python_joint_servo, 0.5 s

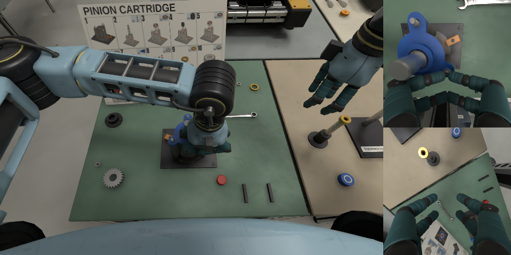R joints 93 78 -76 125 101 -103 -100, 371 -295 217, 1 1 -100, -86 51 0, 34, tips 19 -25 131, 19 25 131, -19 25 131, -19 -25 131. L joints 86 12 -91 114 -95 90 12, 308 -41 104, 0 0 -100, -1 -100 0, 3, tips 19 9 109, 19 -10 109, -19 -5 107, -19 5 106. Torso joints 660. Base. Camera 118 -4 543, 50 -1 -87, -3 -100 0
right.servo_j([1.630, 1.358, -1.323, 2.188, 1.760, -1.804, -1.749])
right.gripper.move(0.034)
right.move_thumb(0.019, -0.025, 0.131)
right.move_index(0.019, 0.025, 0.131)
right.move_middle(-0.019, 0.025, 0.131)
right.move_ring(-0.019, -0.025, 0.131)
left.servo_j([1.497, 0.201, -1.589, 1.987, -1.654, 1.572, 0.204])
left.gripper.move(0.003)
left.move_thumb(0.019, 0.009, 0.109)
left.move_index(0.019, -0.010, 0.109)
left.move_middle(-0.019, -0.005, 0.107)
left.move_ring(-0.019, 0.005, 0.106)
torso.move(0.660)
base.move(0.000, 0.000, 0.000)

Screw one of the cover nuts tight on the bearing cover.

right.servo_j([1.630, 1.357, -1.323, 2.187, 1.759, -1.804, -1.750])
right.gripper.move(0.033)
right.move_ring(-0.019, -0.024, 0.131)
left.servo_j([1.482, 0.174, -1.578, 1.950, -1.664, 1.580, 0.638])
left.gripper.move(0.008)
left.move_thumb(0.019, 0.013, 0.109)
left.move_index(0.019, -0.014, 0.109)
left.move_middle(-0.019, -0.008, 0.107)
left.move_ring(-0.019, 0.008, 0.107)
